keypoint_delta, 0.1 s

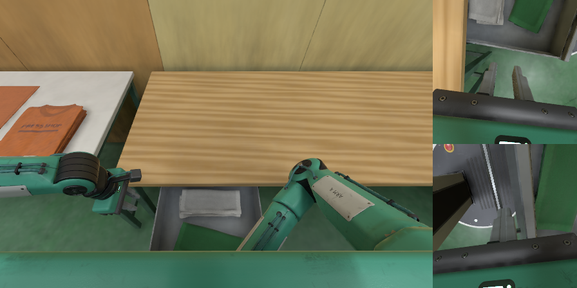R -3 742 0, -8 99 7, 1 -7 100, 0. L -248 559 214, 20 98 8, 0 8 -100, 25. Base. Head 0 52. Camera 1487, 0 79 61, 100 0 0

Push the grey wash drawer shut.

R500503500501499497501498506 L498499500501500502500499502 B500500500 E500500
